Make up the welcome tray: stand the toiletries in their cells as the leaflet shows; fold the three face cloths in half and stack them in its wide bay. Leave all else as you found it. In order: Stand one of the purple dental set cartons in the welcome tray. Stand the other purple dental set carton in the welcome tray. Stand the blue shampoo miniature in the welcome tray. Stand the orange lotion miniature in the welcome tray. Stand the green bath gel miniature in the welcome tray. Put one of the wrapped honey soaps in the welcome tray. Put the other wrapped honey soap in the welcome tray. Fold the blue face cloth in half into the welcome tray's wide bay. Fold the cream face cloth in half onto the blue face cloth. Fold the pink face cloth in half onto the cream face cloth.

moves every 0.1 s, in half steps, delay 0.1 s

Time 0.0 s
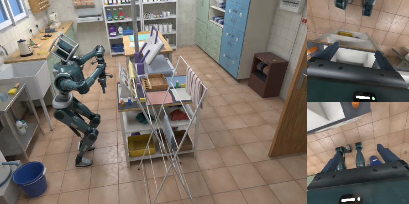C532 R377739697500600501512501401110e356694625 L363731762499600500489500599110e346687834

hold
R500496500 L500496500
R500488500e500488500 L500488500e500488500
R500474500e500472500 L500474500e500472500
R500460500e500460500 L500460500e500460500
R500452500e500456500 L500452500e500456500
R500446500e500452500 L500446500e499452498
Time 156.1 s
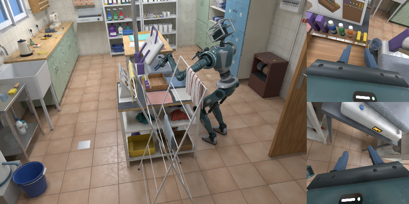C532 R616763916432572515456444570060e700781891 L495748827425565488484500599040e559744769

R504488505503500488500e491480541 L578492532518490484504
R505488504506500488500e491478539 L575498539523488481500e500508534
R505488504506500488500e489478540 L576504543524488482500e481466509
R505486504503500488500e488476538 L576506543523488484500e469434488
R504486505503500488500e485474538 L575508539523488481504e471432491
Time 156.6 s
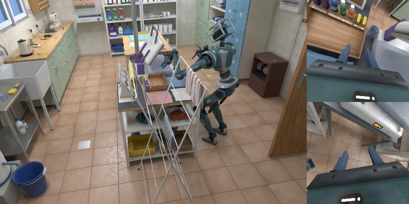C532 R617760917441578518450446568060e698776901 L515747836434575494474486596044e558744775

R504488505505500486500e486474535 L574508540523488481500e481448504
R505488504505502486500e486474532 L575508542523488481503e488464514
R505486504505500486500e484474529 L576506543523488481500e491476521
R505486504505500486500e485474531 L577506545525488480500e494488526
R504486505506500488500e493462542 L577506545524488482500e498498528
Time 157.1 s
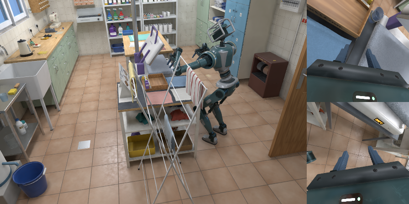C532 R618756918450584522444450566060e694769910 L535749847447585503461472588051e553732776

R504486505506500488500e506448555 L577506545524488482504e500498530
R505486504503500488500e508442559 L576504543523488481500e498492528
R505488504503500488500e506440552 L576502543523488481500e496484525
R505488504505500486500e501442546 L576504543524488482500e496482525
R506486505505502486500e499442540 L575504545524488482504e496480525
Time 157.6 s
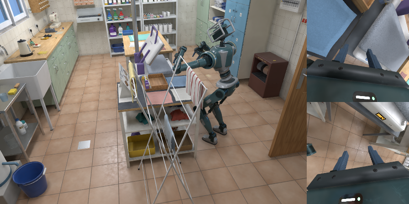C532 R620753919461588526438454563060e694756923 L555750858460590517446462575055e552730783

R505488504505502489500e498450531 L565504539520488483500e498482524
R502490503503500490500e499458523 L556502533517490485500e496486522
R502492503e499470516 L543502525515494489500e499490516
R502494503501500494500e501478512 L530500518510496493500e498492511
L516500508505498496500e500494507
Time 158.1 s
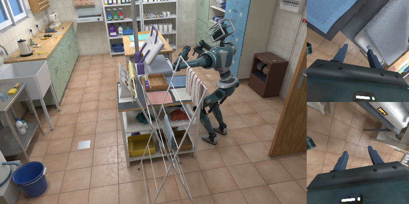C532 R621750920468590529435457563060e693744931 L570750867469591529435458563059e552726789

R500498500
hold
hold
hold
B500500505
B500500514
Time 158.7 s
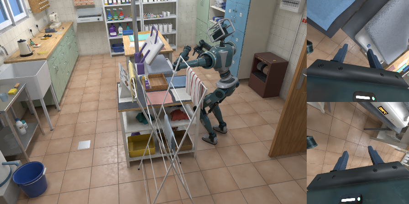C532 R621750920470591529434458563060e693743931 L571750867470591530435458563059e552725790

B500500526
B500500536
B501501546
B501501554
B501501562
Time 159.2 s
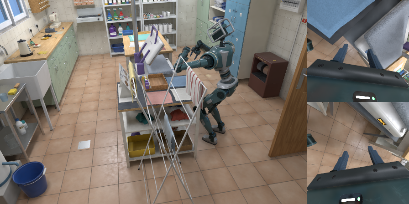C532 R610750914467591526428458556060e681743933 L566750857467591526429458556059e555725777

B500500569
L500500500 B500500575
B500501579
B501501582
B501501583
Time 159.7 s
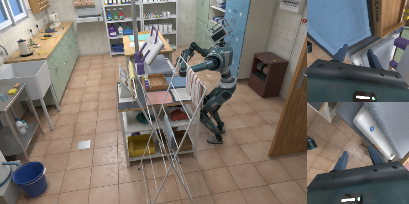C532 R586750894461591517417458536060e650743930 L558750828461591517417458536059e567725748

B501501583
B500501582
B500500579
B500500575
B501501570
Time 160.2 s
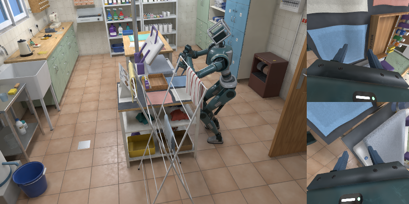C532 R566750864458591505410458510060e616743917 L558750792458591505410458510059e590725719

B501501563
B501500554
B500500547
B500500536
B500501526
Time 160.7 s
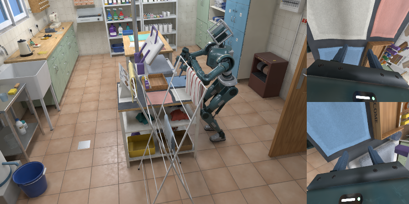C532 R557750839458591496410458490060e595743902 L565750767458591496410458490059e612725702

B500500516
hold
hold
hold
hold
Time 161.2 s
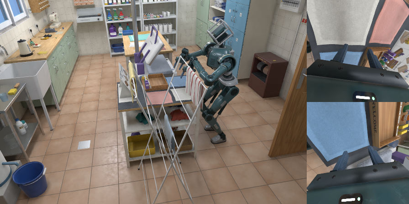C532 R556750833458591493411458485060e590743897 L568750761458591493411458485059e618725699

R500504500500500497500 L499504506500500497500
R500510503501500494500e499490508 L496508515501500494500e489490508
R499516506501500492500e499486513 L495516524501500492500e482482513
R499518508502502489500e501486514 L494518532502502489500e478488521
R499524508502502486500e501486514 L492524540502502486500
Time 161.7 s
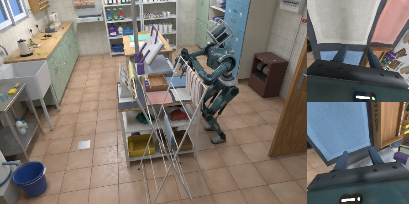C532 R556752833461592494409461485060e590741899 L567752764461592494409461485059e616723701

R499528508503502483500e500482517 L490526544503502483500
R498532511501500482500e500480517 L490530547503502483500e469500540
R498530511503500483500e499478516 L491528549503502483500e470488537
R500530510503502483500e498480514 L491528549503500483500e472492540
R499528508503502483500e497478510 L490526547503500483500
